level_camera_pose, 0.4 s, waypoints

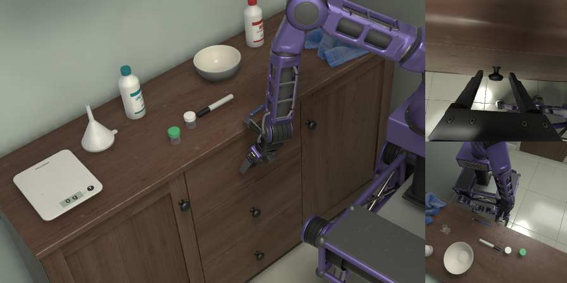R -19 1294 1333, -30 87 40, 79 0 61, 60. Camera 1372, -7 66 74, 99 11 0
R495823583470587540579500561060

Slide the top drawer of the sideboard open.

R495823583470587540579499561020
